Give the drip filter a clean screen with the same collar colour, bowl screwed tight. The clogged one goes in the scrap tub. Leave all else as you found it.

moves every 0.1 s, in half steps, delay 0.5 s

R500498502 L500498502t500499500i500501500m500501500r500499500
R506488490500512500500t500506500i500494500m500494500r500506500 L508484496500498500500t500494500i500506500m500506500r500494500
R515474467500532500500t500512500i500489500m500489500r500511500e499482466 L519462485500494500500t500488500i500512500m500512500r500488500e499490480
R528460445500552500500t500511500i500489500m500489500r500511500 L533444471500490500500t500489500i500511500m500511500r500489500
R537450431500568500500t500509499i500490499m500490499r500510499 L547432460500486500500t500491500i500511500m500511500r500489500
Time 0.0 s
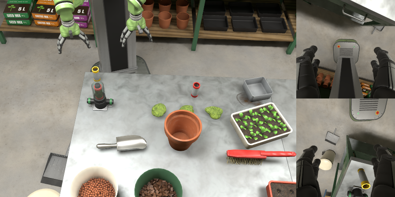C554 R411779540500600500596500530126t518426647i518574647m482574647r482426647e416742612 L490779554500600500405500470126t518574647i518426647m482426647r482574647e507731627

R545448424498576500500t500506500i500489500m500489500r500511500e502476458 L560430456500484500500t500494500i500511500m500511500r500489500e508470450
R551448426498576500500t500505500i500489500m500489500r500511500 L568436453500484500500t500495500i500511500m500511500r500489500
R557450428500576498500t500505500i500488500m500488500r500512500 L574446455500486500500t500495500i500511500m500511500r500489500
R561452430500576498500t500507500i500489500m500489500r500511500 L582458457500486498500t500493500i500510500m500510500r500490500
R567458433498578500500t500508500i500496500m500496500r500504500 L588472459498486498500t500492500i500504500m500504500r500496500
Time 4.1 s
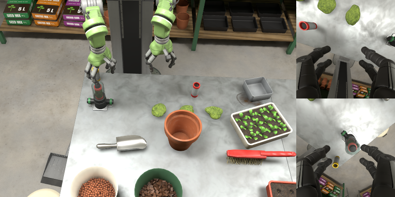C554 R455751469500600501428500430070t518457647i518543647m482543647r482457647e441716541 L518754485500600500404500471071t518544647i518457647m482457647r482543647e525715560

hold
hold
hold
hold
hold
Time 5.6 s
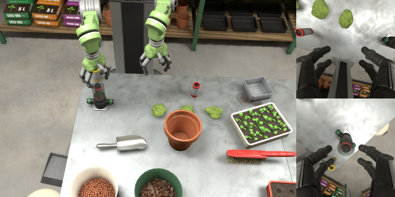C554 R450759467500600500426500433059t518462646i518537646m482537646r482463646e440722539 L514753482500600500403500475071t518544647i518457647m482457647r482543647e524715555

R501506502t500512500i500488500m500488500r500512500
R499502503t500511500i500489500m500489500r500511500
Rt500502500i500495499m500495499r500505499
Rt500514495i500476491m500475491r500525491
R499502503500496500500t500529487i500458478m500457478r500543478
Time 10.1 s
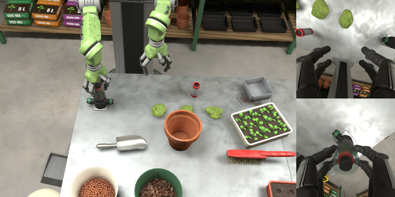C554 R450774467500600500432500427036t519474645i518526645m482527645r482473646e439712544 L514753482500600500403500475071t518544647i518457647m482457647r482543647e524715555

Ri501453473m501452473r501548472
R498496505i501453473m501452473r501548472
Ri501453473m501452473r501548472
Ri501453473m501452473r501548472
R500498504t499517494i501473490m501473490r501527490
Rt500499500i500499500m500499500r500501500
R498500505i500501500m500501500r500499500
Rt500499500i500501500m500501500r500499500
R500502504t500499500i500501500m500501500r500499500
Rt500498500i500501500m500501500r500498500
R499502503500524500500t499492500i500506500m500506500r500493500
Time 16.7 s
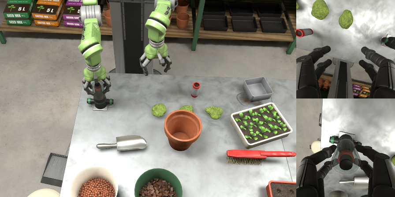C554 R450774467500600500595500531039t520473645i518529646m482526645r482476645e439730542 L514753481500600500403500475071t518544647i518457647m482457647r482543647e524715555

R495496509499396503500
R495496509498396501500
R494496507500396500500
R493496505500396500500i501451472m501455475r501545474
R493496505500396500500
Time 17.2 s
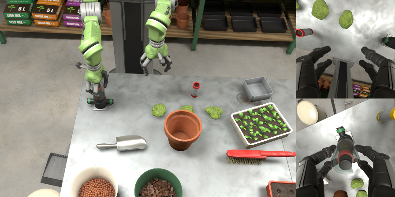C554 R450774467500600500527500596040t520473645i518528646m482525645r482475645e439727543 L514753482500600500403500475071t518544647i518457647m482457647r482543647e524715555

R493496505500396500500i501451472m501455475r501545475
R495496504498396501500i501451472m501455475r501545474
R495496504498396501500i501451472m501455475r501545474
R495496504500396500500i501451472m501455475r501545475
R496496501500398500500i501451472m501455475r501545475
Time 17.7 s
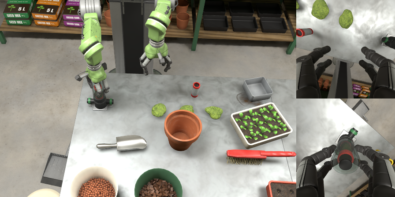C554 R450773468500600500433500575040t520473645i518528646m482525645r482475645e439723544 L514753482500600500403500475071t518544647i518457647m482457647r482543647e524715555

R497496503500398500500i501451472m501455475r501545475
R497496503498396501500i501451472m502455475r502544475
R499496503500418500500i502451472m502455475r502544475
R499496503500462500500i502451472m502455475r502544475
Rt498534484i502451472m502455475r502544475
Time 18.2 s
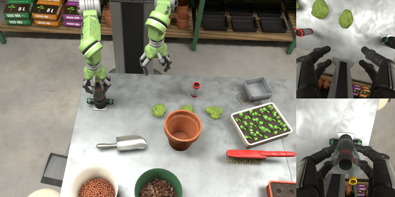C554 R450773468500600500401500485040t520473645i518528646m482525645r482475645e439719545 L514753482500600500403500475071t518544647i518457647m482457647r482543647e524715555

Ri502451472m502455475r502544475
Ri502451472m502455475r502544475
Ri502451472m502455475r502544475
Ri502451472m502455475r502544475
R501494504i502451472m502455475r502544475
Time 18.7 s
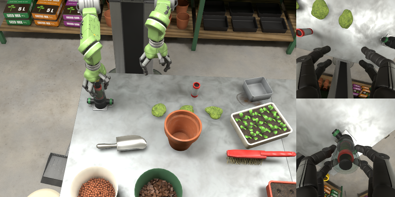C554 R449773468500600500431500428040t520473645i518529646m482525645r482475645e439715545 L513753482500600500403500475071t518544647i518457647m482457647r482543647e524715555

Ri502451472m502455475r502544475
Ri502451472m502455475r502544475
Ri502451472m502455475r502544475
Ri502451472m502455475r502544475
Rt499527489i502460482m502464484r502535484
R501496504t500510497i501485496m501487496r501513496
Rt500499500i500500501m500500501r500500501
R501498504t500499500i500501500m500501500r500499500
R501500504t500498500i500501500m500501500r500499500
Ri500501499m500501499r500498499
R499502503500506500500t500494500i500504500m500506500r500493500
R499502503500544500500t499494501i500505500m500508500r500490500e500486496 Le500502496
R499500503500584500500i500505501r500492501
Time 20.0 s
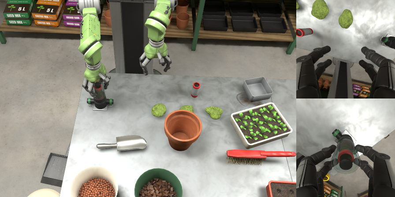C554 R450773468500600500431500428043t519472646i518530646m482527646r482474646e439715545 L513753482500600500403500475071t518544647i518457647m482457647r482543647e524715555

R501498504500600500500i500502500m500503500
R500500504500602500500
R499496503500604500500i500499500
R499496503500604500500
R501498502500604500500m500500501
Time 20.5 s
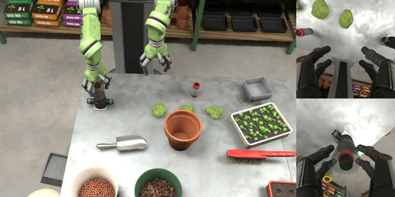C554 R450774468500600500421500439053t519466646i518535646m482533646r482468646e439714545 L514753482500600500403500475071t518544647i518457647m482457647r482543647e524715555

R501498502498604501500
R501498502498604501500
R499498503500604500500
R499496503499604498500
R499498503500604500500
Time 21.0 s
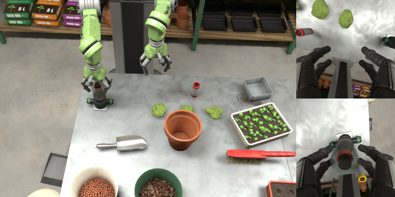C554 R450773468500600500405500530057t518464647i518537647m482536646r482463647e439718544 L514753482500600500403500475071t518544647i518457647m482457647r482543647e524715555

R499498503500604500500
R501498502500602500500
R501498502500602500500
R501498502500604500500
R499498503500604500500
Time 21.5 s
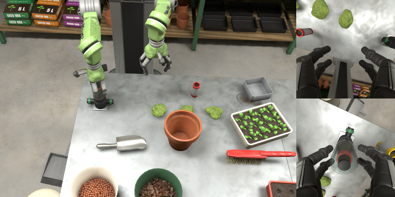C554 R450773468500600500473500596057t518464647i518536647m482536647r482463647e439723544 L514753482500600500403500475071t518544647i518457647m482457647r482543647e524715555

R499496503500604500500
R499498503500604500500
R501498502499604498500
R501498504499604498500
R500498504500604500500
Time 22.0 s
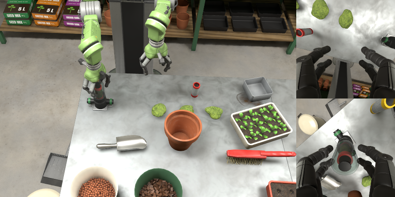C554 R450773468500600500566500575057t518464647i518536647m482536647r482463647e439727543 L514753482500600500403500475071t518544647i518457647m482457647r482543647e524715555

R499496503500604500500
R501498502500604500500
R499498503500604500500
R499498503500602500500
R499498503500602500500
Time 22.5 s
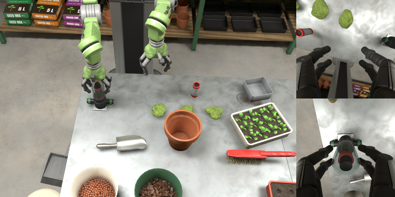C554 R450773468500600500599500486057t518464647i518536647m482536647r482463647e439730542 L514753482500600500403500475071t518544647i518457647m482457647r482543647e524715555

R499496503500604500500
R499496503500604500500
R501498502500604500500
R501498504499604498500
R500498504498596501500t500503500i500497500m500497500r500503500
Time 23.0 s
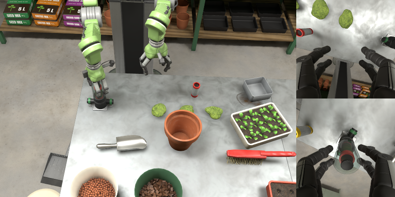C554 R450773468500600500543500410057t518464647i518536647m482536647r482463647e439733541 L514753482500600500403500475071t518544647i518457647m482457647r482543647e524715555

R499498503498560501500t500508500i500491500m500491500r500508500
R499498503500520500500t500512500i500488500m500488500r500512500
R500500504t500511500i500488500m500488500r500512500
R500502504500492500500t500508497i500485496m500487496r500512496
R500502504500456500500t500522491i500465485m500468486r500529487
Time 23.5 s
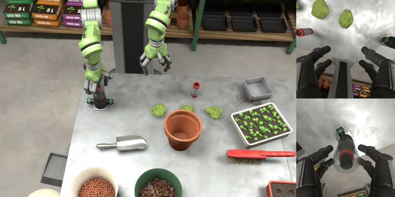C554 R450773468500600500448500415057t518464647i518536647m482536647r482463647e439735540 L514753482500600500403500475071t518544647i518457647m482457647r482543647e524715555

R500502504500416500500t500535482i500450471m500453472r500545474
R500498504500398500500t499535483i500450471m500453472r500545474
R502498506500394500500m500454473r500544475
R502498506500394500500
R502498506501394502500
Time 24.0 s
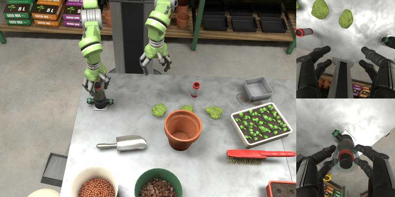C554 R450772468500600500429500430043t519472647i518530648m482528647r482473647e440735540 L514753482500600500403500475071t518544647i518457647m482457647r482543647e524715555

R502498506501394502500r500543476
R503498507502394499500
R501498508502394499500
R501498508500392500500
R501498508501394502500
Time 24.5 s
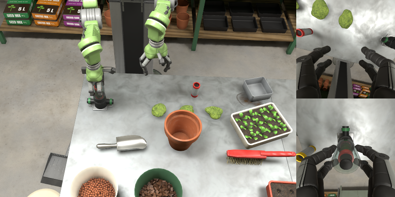C554 R449773468500600499510499400039t519473645i518529646m482526646r482475645e439734541 L513753482500600500403500475071t518544647i518457647m482457647r482543647e524715555

R502498510501394502500
R502498510500394500500
R500498511500394500500
R500498511500394500500
R500498511501394502500
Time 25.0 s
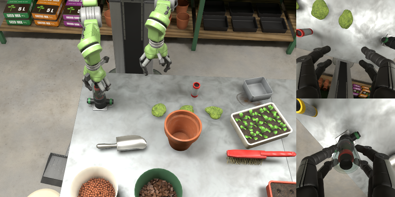C554 R449773467501600500588499453039t519473645i518529646m482526646r482475645e439732542 L513753482500600500403500475071t518544647i518457647m482457647r482543647e524715555

R497498510501394502500
R497496510500394500500
R497496510500394500500
R495498509500394500500
R495496509500394500500
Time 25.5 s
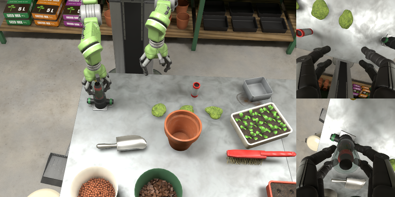C554 R450773467500600500587500548039t519473645i518528646m482526646r482475645e439729542 L514753482500600500403500475071t518544647i518457647m482457647r482543647e524715555

R495496509500394500500
R496498506500394500500
R496496506500394500500
R496496506500394500500
R496496506500394500500
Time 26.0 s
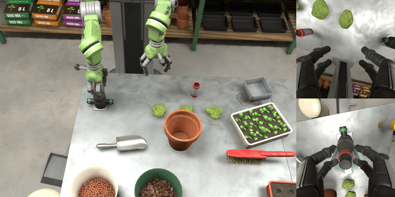C554 R450773467500600500507500600039t519473645i518528646m482526646r482475645e439725543 L514753482500600500403500475071t518544647i518457647m482457647r482543647e524715555

R496494506500394500500
R497494503500394500500
R497494503500394500500
R498492505500396500500
R500492504500396500500
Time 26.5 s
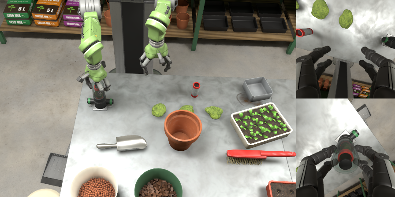C554 R450772468500600500421500561039t519473645i518528646m482525645r482475645e439721544 L514753482500600500403500475071t518544647i518457647m482457647r482543647e524715555

R500490504500402500500
R500486504500438500500
R500482504
R500490504
hold
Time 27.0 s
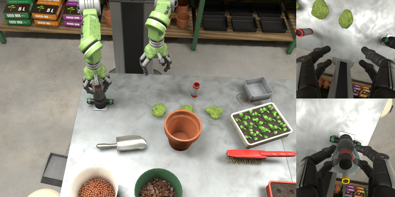C554 R450772468500600500406500467039t519473645i518528646m482526646r482475645e439717545 L514753482500600500403500475071t518544647i518457647m482457647r482543647e524715555

R500500500500500500500
Ri501451472m501455474r501544476
hold
hold
R500468504500508500500
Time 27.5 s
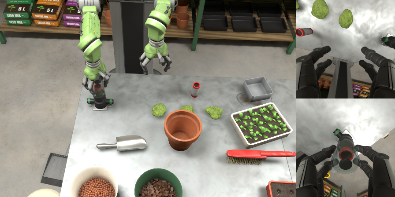C554 R450770468500600500431500428039t519473645i518528646m482526645r482475645e439713545 L514753482500600500403500475071t518544647i518457647m482457647r482543647e524715555

R500440504500514500500
R499420503500518500500
R497414503500522500500 L496500501t500498500i500503500m500503500r500497500
R486418503500524500500 L475500497t500492500i500508500m500508500r500492500
R467430503500524500500 L449502490t500488500i500512500m500512500r500488500
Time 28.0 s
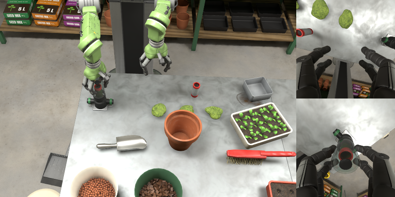C554 R450770468500600500431500427039t519473645i518528646m482526645r482475645e439713545 L514753482500600500403500475071t518544647i518457647m482457647r482543647e524715555

R432458503500526500500i501451472m501455474r501544476 L425504485t500488500i500512500m500512500r500488500
R401486505500526500500i501451472m501455474r501544476 L409506482t500496499i500506499m500506499r500494499
R388498506502526499500i501451472m501455475r501544477 L400506482t500483495i500524493m500524493r500476493
R386500506502526499500i501451472m501455475r501544477 L399506480t500498499i500502499m500502499r500498499
R389498508501526502500i501451471m501455474r501544476 L402506481t500486497i500517495m500517495r500483495
